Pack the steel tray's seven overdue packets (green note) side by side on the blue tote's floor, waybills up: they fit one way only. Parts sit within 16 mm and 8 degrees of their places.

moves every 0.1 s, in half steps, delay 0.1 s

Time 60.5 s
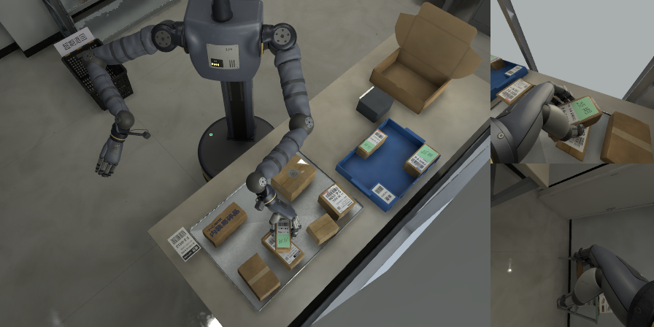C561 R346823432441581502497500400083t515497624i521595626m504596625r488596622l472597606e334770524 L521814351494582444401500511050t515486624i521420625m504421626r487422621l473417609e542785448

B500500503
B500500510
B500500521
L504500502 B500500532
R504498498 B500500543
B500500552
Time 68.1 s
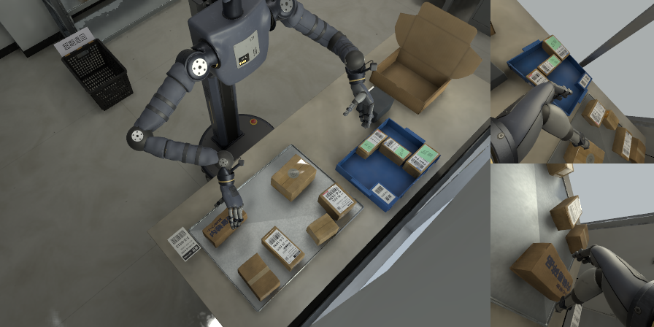C561 R469828376458581459571500429096t515489623i521605625m504604625r488605622l472604603e394770429 L593788457455539420420443518096t515511623i521397625m504395625r488395621l472398604e591798568

L436456506478524518500
L438456505479524516500
L446462504482520513500
L458470504486516512500
L472482504490512507500
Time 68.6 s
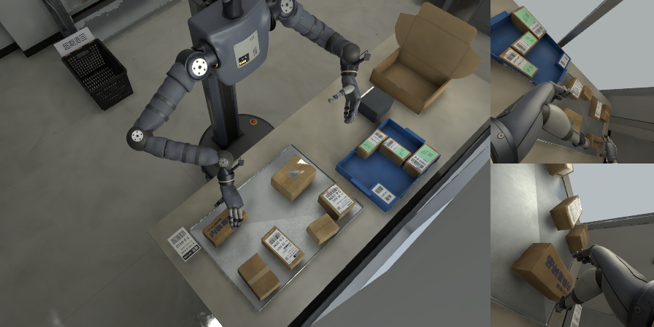C561 R469828376458581459571500429096t515489623i521605625m504604625r488605622l472604603e394770429 L577776459436517425434438543096t515511623i521397625m504395625r488395621l472398604e588801570

L487492502
hold
hold
hold
R497518497
R493536493500502500500
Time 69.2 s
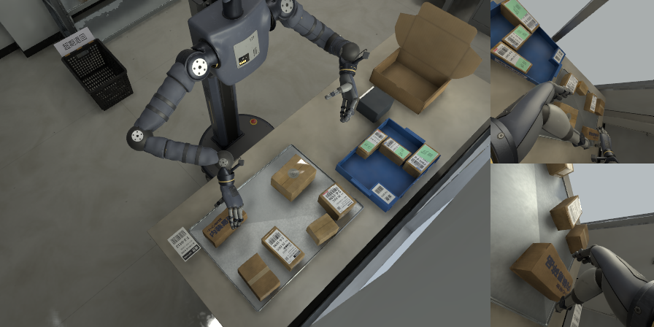C561 R469828376458581459571500429096t515489623i521605625m504604625r488605622l472604603e394770429 L575775459434515427436438545096t515511623i521397625m504395625r488395621l472398604e588801570

R491550492
R490552490t500507501i500497501m500496500r500497500l500497502
R493544493t500515501i500489501m500488500r500489500l500491505
R496528496i500488500m500488500r500489500
R497514497t500511500i500490500m500488500r500489500l500491504
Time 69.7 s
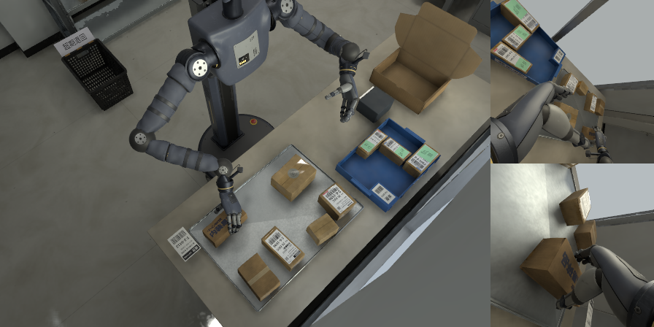C561 R467840374458581459570501429088t515497625i521600626m504600625r488601622l472600605e395775430 L575775459434515427436438545096t515511623i521397625m504395625r488395621l472398604e588801570

Rt500507500i500506499m500488500r500489500l501492503
Rt500505500i500498500m500499500r500494500l501495502
Rt501516500i500492501m500498500r500499500
Rt501527499i500484501m500496500r500499500
Rt502529498i500487501m501493500
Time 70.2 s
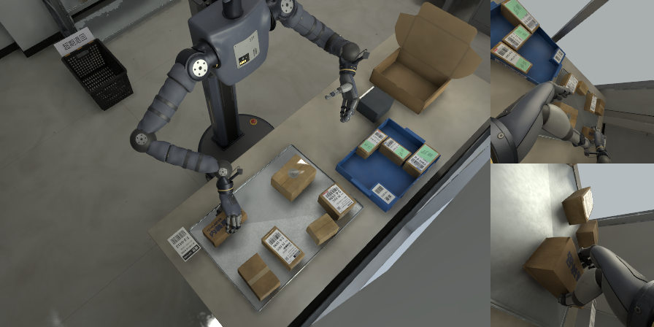C561 R467842374458581459570500429073t515503624i521592626m504591625r487591622l473589609e396775430 L575775459434515427436438545096t515511623i521397625m504395625r488395621l472398604e588801570

Ri500486500m501492499r500497500
R500498500
R500486500m500491499r500496500
R500470500
R500442500
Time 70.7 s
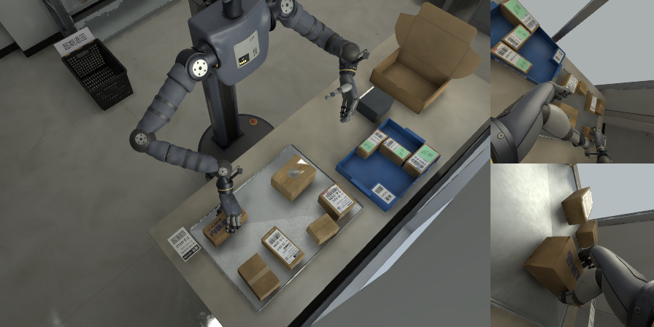C561 R467839374458581460570501429070t516506625i521591626m504591625r487591622l473589609e395774430 L575775459434515427436438545096t515511623i521397625m504395625r488395621l472398604e588802570

R503422503t499526497m500492500
R512412508504502496500
R522416515511504494500
R536426523518506492500
R549438533525508488500
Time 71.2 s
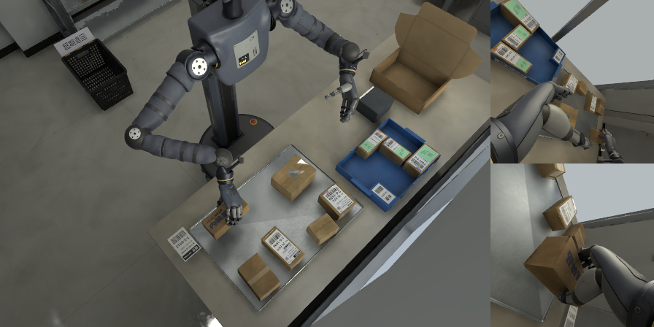C561 R470820376460585465569502427070t516506625i521591626m504591625r487591622l473589609e394767429 L575775459434515427436438545096t515511623i521397625m504395625r488395621l472398604e588801570

R556448537531510485500
R559456539532510484500
R561462541532510484500e549518477
R559468542531510485500
R559472542531510485500t498526497r501496500
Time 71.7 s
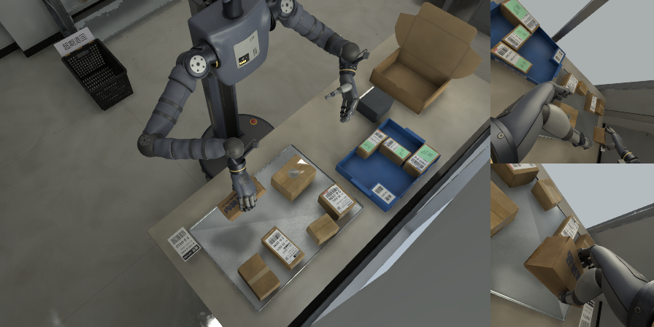C561 R486808388471596494563514424070t516506625i521591626m504591625r487591622l473589609e404772423 L575775459434515427436438545096t515511623i521397625m504395625r488395621l472398604e588801570

R561476541532510484500
R561478541532510484500
R559482542532510484500
R558484541532510484500
R559484539532510484500
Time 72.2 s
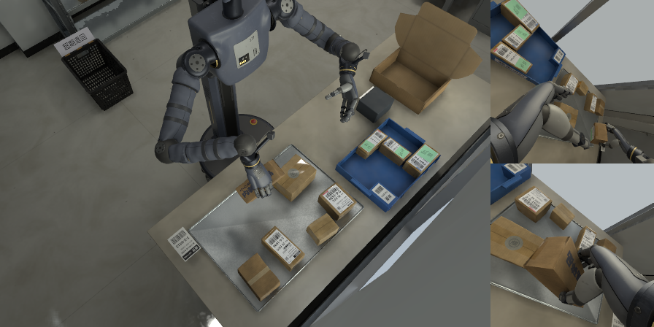C561 R502803400486596525559528425070t515506625i521591626m504592625r488592622l473589609e419778419 L575775459434515427436438545096t515511623i521397625m504395625r488395621l472398604e588801570

R561482541531510482500
R559482542531510482500
R559480542532510484500
R559476542532510484500
R559474542532510484500
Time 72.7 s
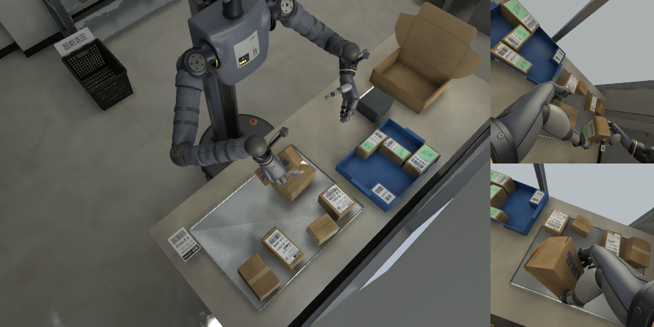C561 R521797414506583556558543430070t514506625i521591626m504592625r488592622l473589609e434784419 L575775459434515427436438545096t515511623i521397625m504395625r488395621l472398604e588801570

R558474544532510484500
R558476544532510484500
R558476544532510484500
R559476542532510484500t501526497i499486500
R559476542532510484500
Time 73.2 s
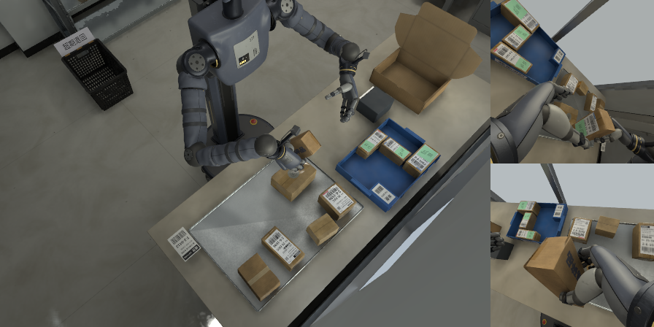C561 R536790425521563575559553439070t514506625i521591626m504592625r488592622l473589609e443789421 L575775459434515427436438545096t515511623i521397625m504395625r488395621l472398604e588801570

R559476545532510484500
R558478547532510484500
R556478545531510485500
R553480540528510485500
R543482533524508487500t502526497
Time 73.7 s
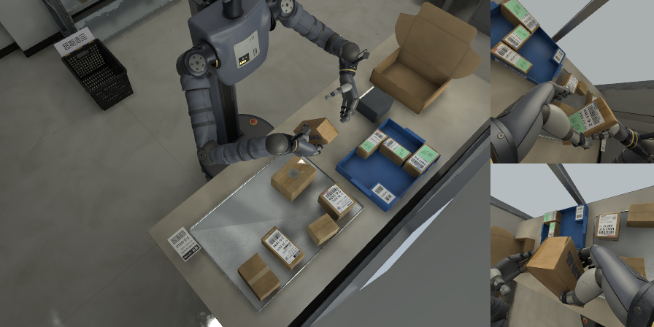C561 R553783438536535587562561450070t514506625i520591626m503592625r488592622l473589609e454796427 L575775459434515427436438545096t515511623i521397625m504395625r488395621l472398604e588801570

R533486526518506490500
R517492514510504495500
R504498504
hold
hold
hold
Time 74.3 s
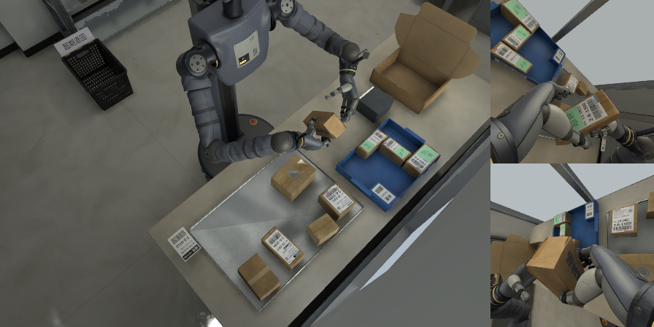C561 R559780442541523588564562454070t515507625i520591626m503592625r488592622l473589609e459800430 L575775459434515427436438545096t515511623i521397625m504395625r488395621l472398604e588801570

L490506488t500499500i500499500m500501500r500501500l500499500
L478512477501498501500
L469514468
R499498499501500499500 L467514466t500493501i500504500m500504500r500505500l500501500
R499498501 L474510472t500485501i500513501m500512500r500513500l500506503
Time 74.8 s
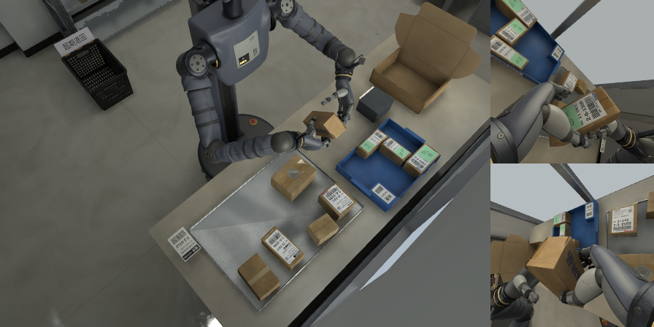C561 R559780442541523588564562454070t515507625i520591626m503592625r488592622l473589609e458800430 L570778453434515426436438544096t515510624i521397625m504396625r488396621l472397603e586803566

L481506482t500486501i500513500m500512500r500513500l500505503
L491502492t500489500i500511500m500512500r500512500l500503502
Lt500498500i500510500m500512500r500512500l500502501
Li500501500m500503500r500501500l500508503
Lt500486500i500503500m500499500r500501500l500510503
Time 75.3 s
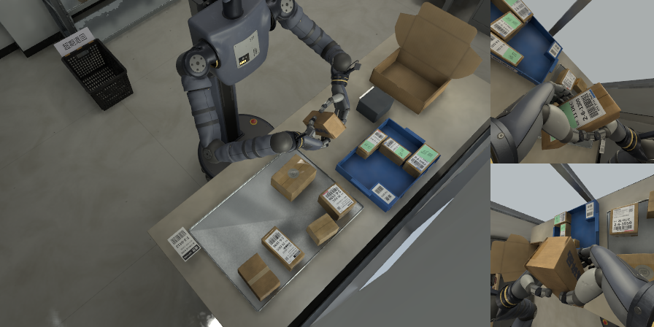C561 R559780442541522588564562455070t515506624i520591626m503591625r488591622l473589609e458800431 L567779450434515426436438544072t515499624i521412626m504412626r488412621l472403606e584805561

Lt501474499i500507501m500500499r500501500
Lt501468497i500513500m500505499r500503500
Lt501471497m500507499l500502501
Li499515500
Lt500473497l500503501
Rt501519499i500489501m501494500r500497500 Ll500502501
R500500500t500506500i500496500m500498500r500499500 Li500515500
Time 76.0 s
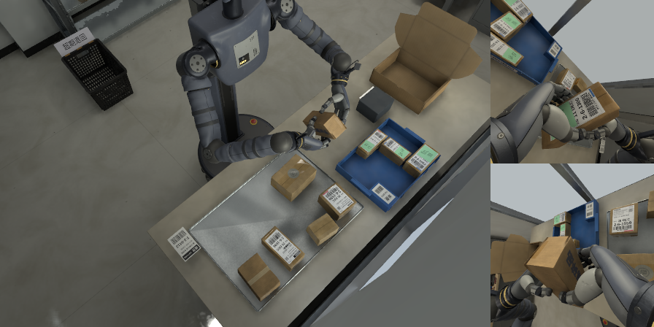C561 R559780442541522588564562455070t515507624i520591625m503591625r488591622l473589609e458800431 L567779450434515426436438545070t516494625i521410626m503410625r487410621l472412609e584805561

Rt500499500i500501500m500501500r500501500l500501500
Rt500498500i500502500m500502500r500502500l500502499 Lm501507500l501500500
Rt500497500i500503500m500503500r500504500l500504499
Rt500496500i500504500m500504500r500504500l500505498
Rt500487500i500511499m500511500r500509500l499510496
Ri501511499m501508500r500507500l500508497
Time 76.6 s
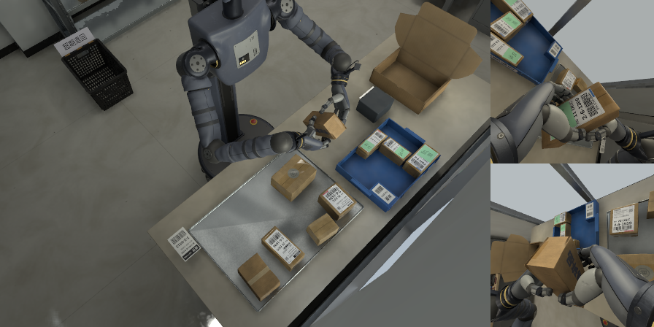C561 R559780442541522588564562455078t515503625i520596625m503595625r487595622l473590609e458800431 L567779450434515426436438544070t515494625i521410626m504409625r487409621l473411609e584805561

Ri501508498m501503500l499507497
Rt500499500l499505497
R497500497m500499500 L500498503
R488502486497500500500i501501499 L509498511
R479506467l500499501 L520500519503498500500l499500500
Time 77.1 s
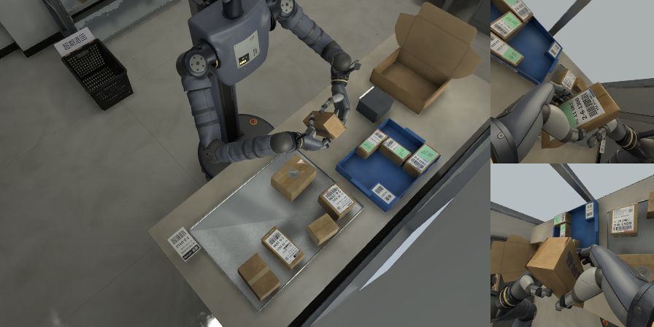C561 R559780442541522588564562455096t515492624i521606624m504602626r487602622l472600604e458800431 L567779450434515426436438544070t515494624i521410626m504409625r487409621l473411609e585805561

R477516445490500502500i500499500 L535504525508494497500
R481528430483502500500t500497499i500501500m500503500r500503500l500501500 L547510526514492494500
R491540417473504499500l500503498 L560518521520488491500
R500548412467504499500i500503499 L565524515527486489500
R505552411465504502500 L568526512529484489500
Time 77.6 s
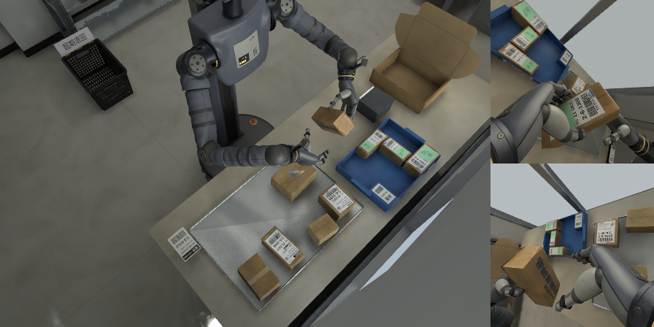C561 R554788423543536583563554444096t515490624i521603625m504604626r487605622l472601604e453796427 L580783456441528424429436531070t515494624i521410626m504409625r487409621l472411609e590799566

R505554411465506502500 L570526511529482486500
R505554411463506501500 L570528511529482486500
R505554411463506501500 L567526511529482486500
R506554412463506501500 L567526511531482488500
R506554412463506501500 L568528509531482488500
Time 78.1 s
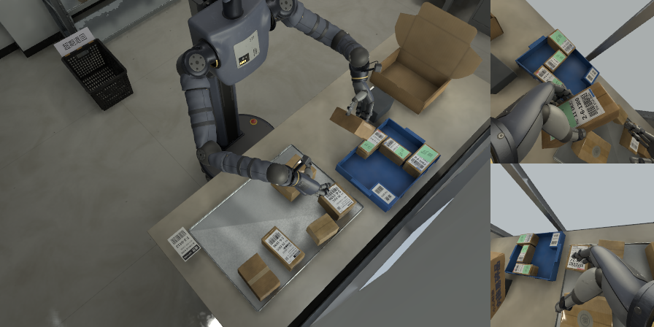C561 R556804398545562565560533427096t515489623i521602625m504605626r487605622l473600605e454793425 L599791459458555428419441501070t515494624i521410626m504409625r487409621l472411609e595791563

R506556412463506501500 L568528509528484488500
R506554412465504500500 L568528509528484488500
R508552416465504500500 L568528509529482486500e513470474
R508552422466506501500 L567528508529482486500
R505542433472506501500 L568526509531482488500
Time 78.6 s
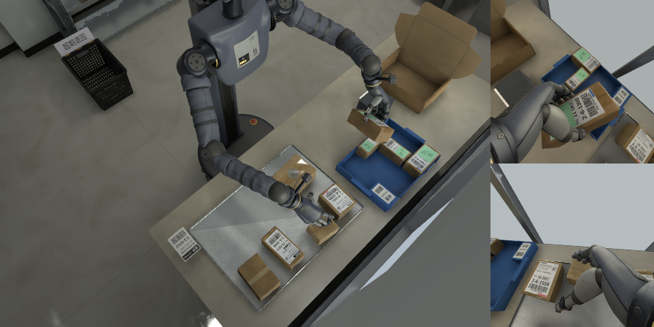C561 R558820373547579540557508418096t515489623i521602625m504605626r487605622l473600605e460791424 L619801463477578441415454473070t515494624i521410626m504409625r487409621l472411609e598784556

R504530452479504499500 L567524508531484488500
R502516474487502499500 L568522507529482486500
R501506493 L568522507529482486500
L568524507529482486500
L568528507529484486500
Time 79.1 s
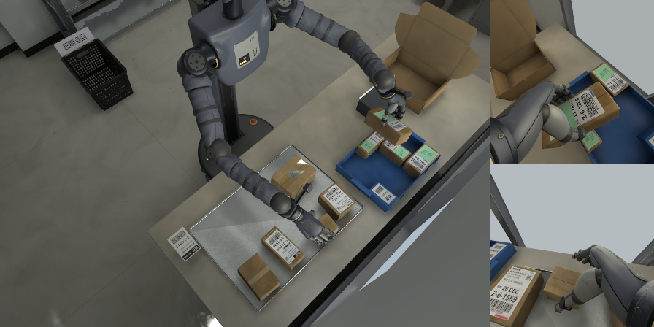C561 R558826364547584528555497416096t515489623i521602625m504605626r487605622l473600605e463790425 L637808465493592461417473451070t515494624i521410626m504409625r487409621l472411609e598778546

R500498500 L565532507528484488500
L562532507525484488500
L551528504521486490500
L538522503517490491500
L520510502
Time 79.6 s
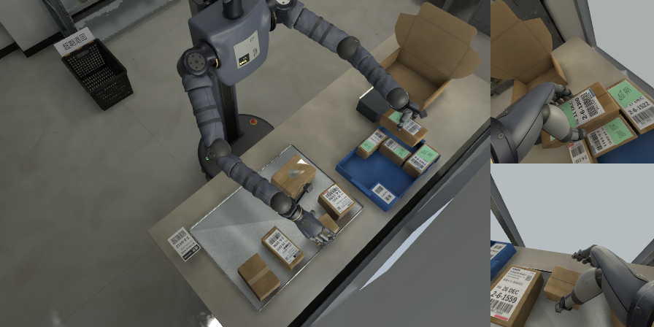C561 R559826364547584528555497416096t515489623i521602625m504605626r487605622l473600605e463790425 L654816468506599486424495435070t515494625i521410626m504409625r487409621l472411609e594772530

L504502501503498497500
hold
hold
hold
hold
hold
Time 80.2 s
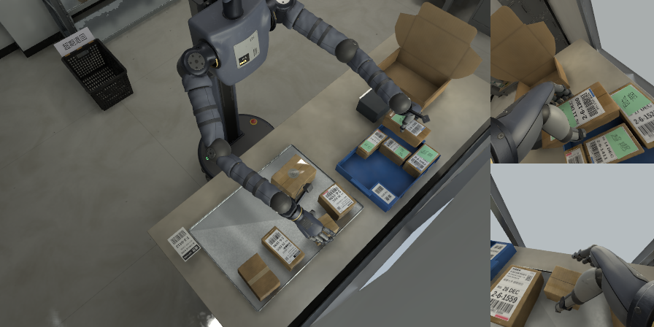C561 R559826364547584528555497416096t515489623i521602625m504605626r487605622l473600605e463790425 L657818468509599490426500433070t515494625i521410626m504409625r487409621l472411609e592770526

L497496500
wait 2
L500498500
hold
R501508501 L500504500500502500500
R504524504 L500514500499504501500
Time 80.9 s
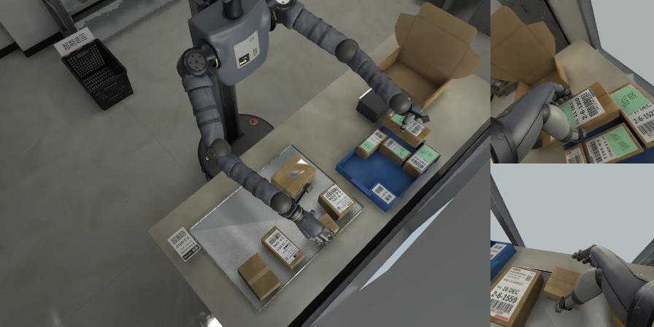C561 R559826364547584528555497416096t515489623i521602625m504605626r487605622l473600605e463790425 L657818468509599490425500433070t515494625i521410626m504409625r487409621l472411609e592770526

R506540506 L501522501499504501500
R509550505499502501500 L500526500t501473497m500507499r501505500l499498499
R507546504t500512501i500494500m500492500r500492500l500492504 L499522499
R506534506t500515501i500490500m500489500r500488500l500488505 L498514496
R501518501t500514501i500489500m500489500r500488500l500488504 L498506496
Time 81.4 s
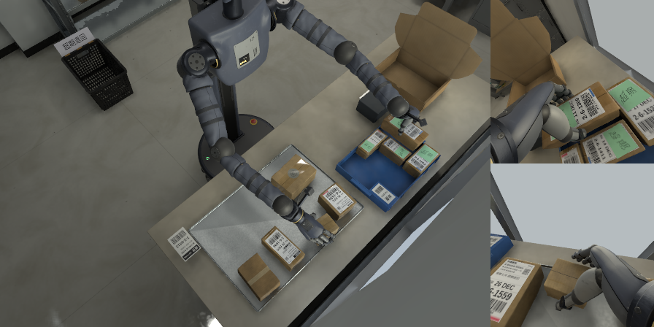C561 R561837365547584527554497416089t515496624i521598626m504600626r487600622l473595607e466793427 L657824468508599489424499435070t516494625i521410626m504409625r488410621l472412609e591773526

R501508501t500511500i500490500m500489500r500488500l500502499 L497504494
Rt499498500i500489500m500488500r500488500 L498510496
Ri500496500m500488500r500490500 L500520497
Rt499512501i500499500m500501500r501500500l499498501 L500530497
Rt500527500i500497500m500503499r500502500l499498501 L500536500
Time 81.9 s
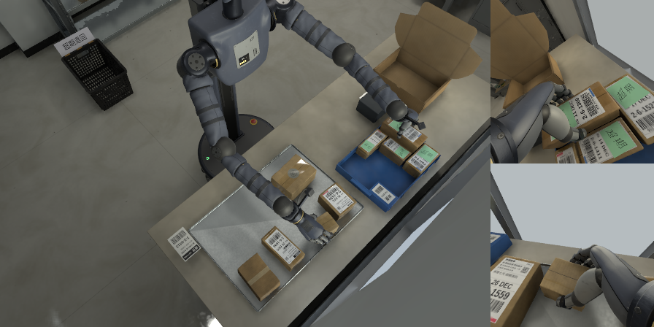C561 R561838365547584527554496416074t516496624i521586626m504585626r487584622l473591608e467793428 L657828467508599489424499435070t516494625i521410626m504410625r488410621l472412609e589773523

Rt501536498i500492500m500501499r500503500 L499530501
Rt500530498i499488500m500495499r500497500 L499520504
R500492500i499485500m500492500l500498500 L497508503
R500478500t499526498 L500502503
R500454500l501498501e485488486 L499500501t499486500i500508500m500504500r501502500l500499500
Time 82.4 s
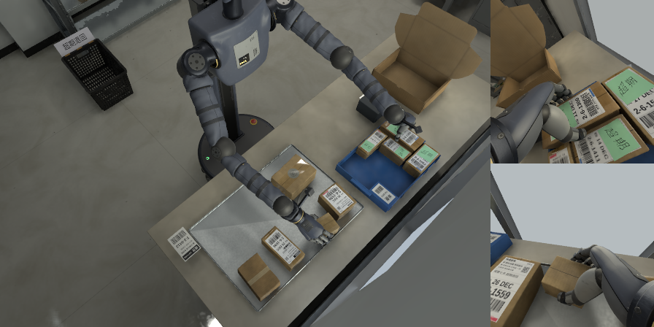C561 R561837365547584527554497416070t517504625i521590626m504589625r487589622l472589609e467793428 L657835467508599489424499435070t516494625i521410626m504410625r488410621l472412609e587776522

R499430501501500499500l501497501 Lt500501500i500501500m500501500r500501500l500499500
R499416507504500498500 L499486501t500501500i500498500m500498500r500498500l500499500
R499416516511502497500r500496500l500498501 L499464501t500502500i500497500m500497500r500497500l500498499
R498428526520504497500 L493444502496504499500t500502500i500496500m500496500r500495500l500496499e529492539
R497444538530504495500 L482436502491508497500t500508500i500492500m500492500r500492500l499492497e537500560
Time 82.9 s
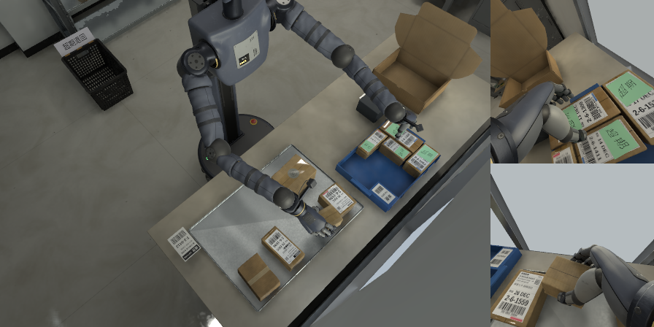C561 R561819368549582531553501415070t517504625i521589626m504589626r487588622l472589609e463789424 L656830467509599489424499435075t516498625i521407626m504407625r488407621l473410609e589775523

R497458547534504493500t498526498l501499500 L469442504486514495500t500509500i500491500m500492500r500492500l499492496e537512574
R497468550537506493500 L455454504480520492500t500514498i500486496m500486498r500489499l500489494
R497474550537506493500 L446462504479524491500t499517494i500485493m500484495r500484495l501488493
R497482550537506493500i500485500l501498501 L442468503476526491500t499513494i500490495l500489493
R497486550538506492500 L441468502474526489500i500493496
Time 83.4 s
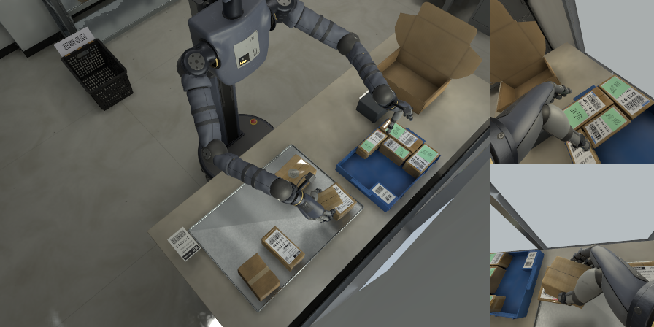C561 R560808383556563554549528417070t516504625i520589626m504589626r487588622l472590609e459791424 L644815467512594469413495451096t515519620i521390622m503387621r488387618l473396602e598780548

R497486550539506493500 L439470503474526489500t502502498i500496497l498491494
R499484551538506495500 L439470500474526489500t502502499i500496497
R497482552537506493500 L441470502474526489500t500501500i500496497l499494496
R497480552537506493500 L441470502474526489500t501500500i500496497e505502562
R497478552537506493500 L441470502474528489500i500496497
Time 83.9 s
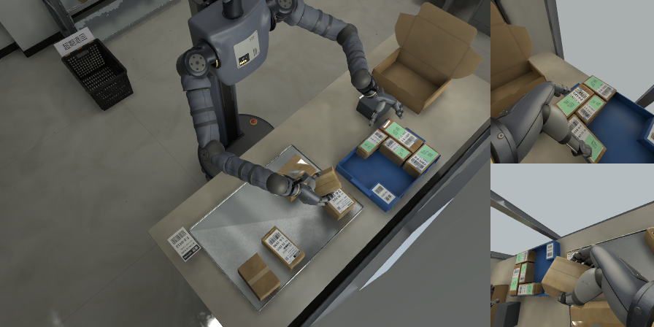C561 R560804396562540567546550427070t516504625i521589626m504589626r487588622l472590609e457796427 L630808467512584447404496472096t516522618i521390622m503385620r488385617l472388596e599784563

R497478552538506492500 L442470503474528489500t499499500i501496497
R497478552538506492500 L442470503474526489500i501496497
R497478552537506493500e486522517 L443472502474526489500i501496497
R497478552537506493500 L443472502474526489500i500496497
R497480552537506493500 L443472502474526489500i500496497
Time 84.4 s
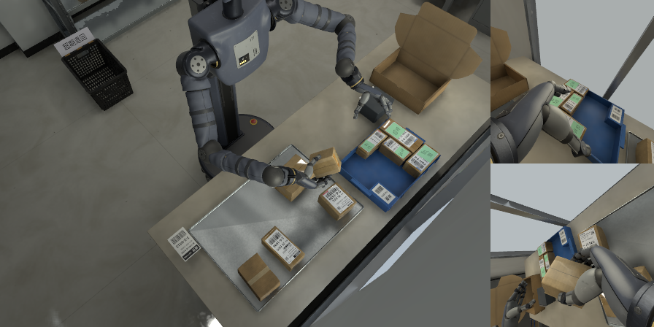C561 R560796410568511572546570446070t516504625i521589626m504589626r487588622l472590609e453803432 L614799467504567426400503497096t515520619i521390622m504385620r488385617l472388596e599784578

R499478554538506492500 L443472502474526489500i500496497
R499478554538506492500 L445472500474526489500i500496497
R499478557537504493500 L445470500474526489500i500496497
R497478555537504493500 L443470499474526489500i500496497
R499478557537506493500 L443472499474526489500i500496497e491502527
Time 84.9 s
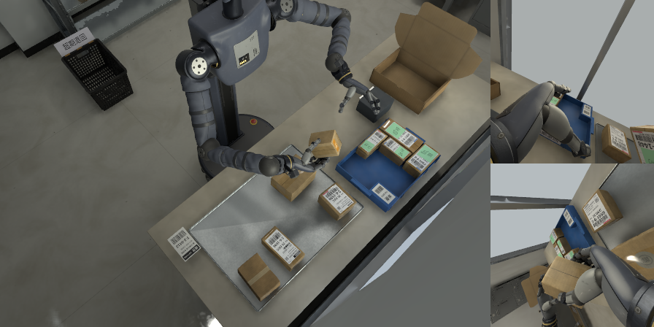C561 R559789425572482567549582470070t516504625i521589626m504589626r487588622l472590609e451811440 L598790466490548413403516520096t515520619i521390622m504385620r488385617l472388596e596785589

R497480555537506493500 L445472500474526489500i500496497
R499480554537506493500 L445472500474526489500i500496497
R498480548531506494500 L445472500474526489500i501496497
R500484538525504494500 L443472499473526488500i501496497
R499490524517502497500 L446472499476526488500i501496497
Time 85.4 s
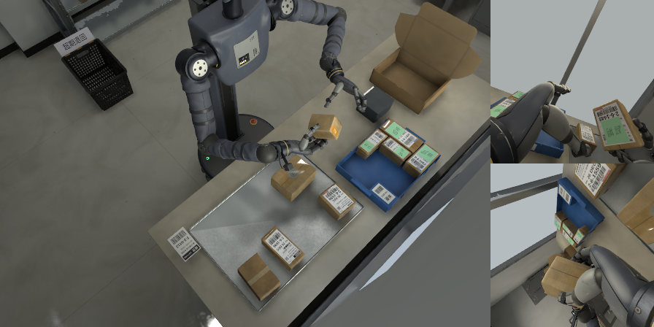C561 R559783438574458553553585494070t516504625i521589626m504589626r487588622l472590609e449819451 L582782466472529408413533537096t515520619i521389622m504385620r488385617l472388596e592788595

R499494510 L448474497477524489500i500496497
L453476497479522491500i500496497
L463480498481518493500i500496497
R500500500 L477486498487512496500i500496497
L490494499i500496497
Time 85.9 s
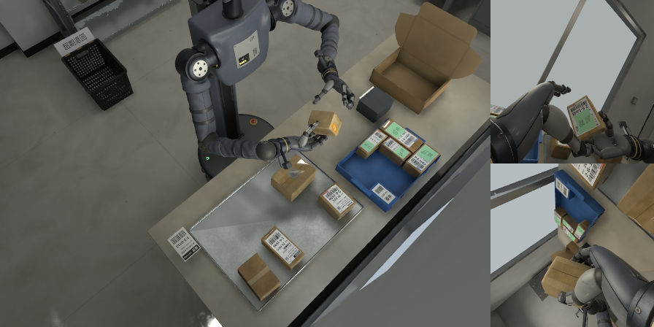C561 R559782440574455550553585498070t516504625i521589626m504589626r487588622l472590609e449821454 L569775465456514411425548545096t515520619i521389622m504385620r488385617l472388596e586797595

Li500496497
Li500496497
Li500496497
L497502492i501494497m500501501r500501501l500501501
L494504475503498503500e513498471
L489504459503498506500e519500454
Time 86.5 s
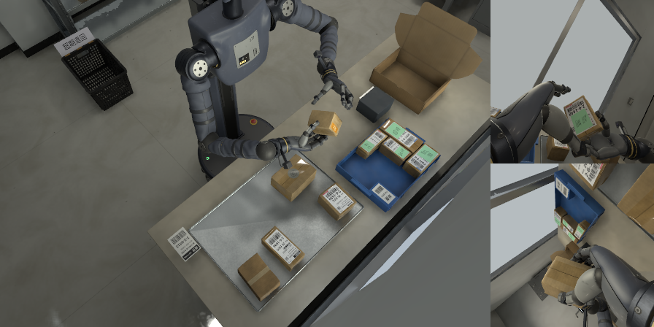C561 R559782440574455550553585498070t516504625i521589626m504589626r487588622l472590609e449821454 L567775463455514412425548545096t515520619i521387621m504385621r488386617l472388597e586799592

L485508452503498506500e510510446
L483508457503498503500t500492504i500515504m500509504r500508504l500512508
L486506468t500488506i500519505m500513504r500512504l500515509
L490504482i500515503m500513503r500512503
Lt500490503i500501500m500511501r500510501l500508504
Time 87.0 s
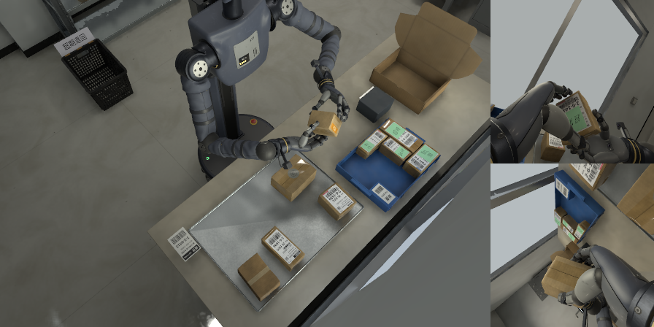C561 R559782440574455550553585498070t516504625i521589626m504589626r487588622l472590609e449821454 L564777453457514411423545545096t515511623i521400625m504398625r488397621l472402606e587802580

Lt500495501i500496500m500512500r500513500l500506503
Lt500493502i499507502m500502501r500501500l500501500
Lt500483504i499514502m501504501r500503501
Lt500472504i499517502m501505501r500504501l500498499
Li499514501r500504501l500499500
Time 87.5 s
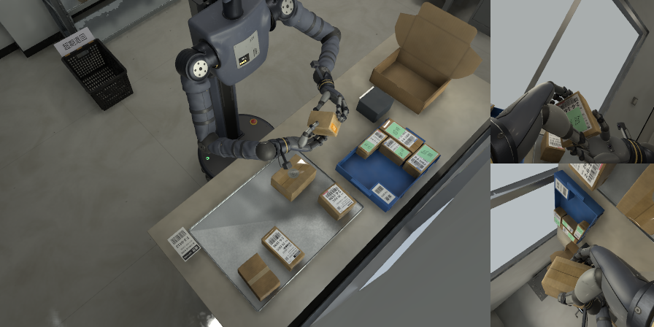C561 R558783440574455550553585498070t516504625i521589626m504589626r487588622l472590609e449821454 L564777453457514411423545545096t515511623i521400626m504401626r488401622l472405607e587802580

Lm500505500r500503500
hold
Lm500507500
Rt499513500i500493500m500497500r500498500l500499500 Lt500475503i500514502r500506501
Rt500501500i500499500m500499500r500500501l499500500
R500498500t500499500i500501500m500502500r500502500l500502499
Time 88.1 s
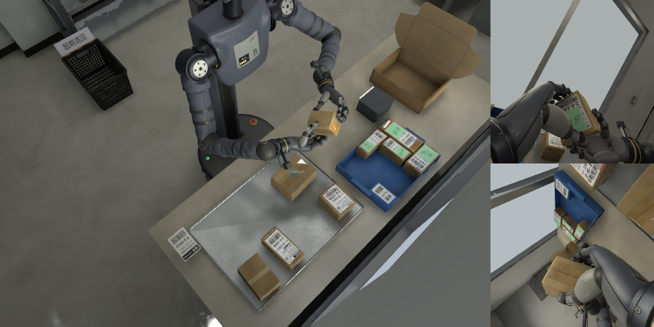C561 R559782440574455550553585498071t516504625i521589626m504589626r487588622l473589609e449821454 L564777453456515411423545545093t515508624i521401625m504400625r488400621l472403606e587802580

Rt500498500i500503500m500503500r500503500l500503499
Rt500497500i500504500m500504500r500504500l500504499
Rt500493500i500508500m500509500r500510500l500508497
Rt500492500i500506501m500509500r500510500l500508496
Rt499494500i500506500
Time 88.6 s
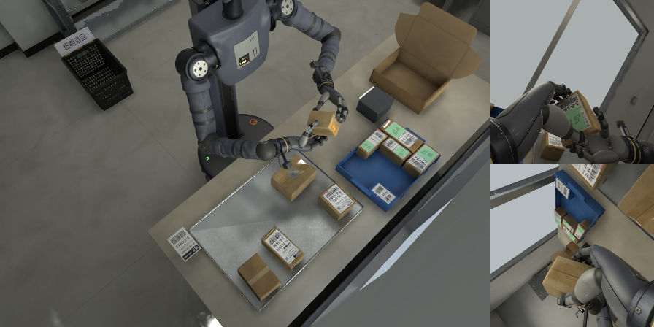C561 R559782440574455550553585498082t516498625i521595626m504595626r487595622l472595607e449821454 L564777453456514411423545545091t515507625i521401625m504400625r487401621l472404607e587802580

hold
hold
R494504494l499504498 L506498506t499477503
R484510479 L515494514501500499500
R469516463497502506500r501501500 L526496516506500497500
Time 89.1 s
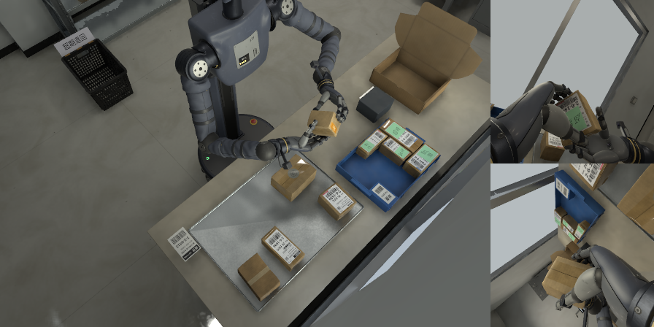C561 R558782439574455550553585498093t515492624i521600626m504601626r487601622l473598606e448821454 L564777453456514411423545545091t515507625i521401625m504400625r487401621l472404607e587802581

R456520447495504511500 L537502513514500494500
R446520438491506519500t500492497i500510496m500510498r500510497l499508495 L550516503522500491500
R440520432488510524500t500486494i500513494m500514495r500513495l499513492 L558526491528500488500
R439518431485512527500 L562532484532500486500
R437518432482510530500t500493496i501510495 L565534481535498486500
